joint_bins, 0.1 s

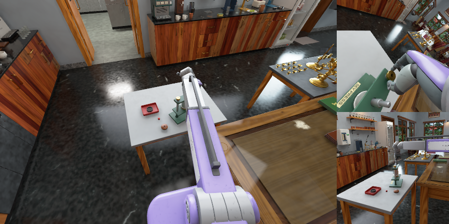R joints 9 89 201 -31 -68 59, 790 -201 233, 0 0 -100, 47 -88 0, 12, tips 9 24 121, 16 68 123, 7 33 70, -8 29 66, -17 31 57. Torso joints 703. Base. Head -12 49. Camera 33 154 920, 64 -14 -76, -21 -98 0

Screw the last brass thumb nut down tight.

128 128 128 128 128 128 64 128 129 128 128 128 128 128 128 131 128 128 128 128 128 129 128 128 128 128 128 128
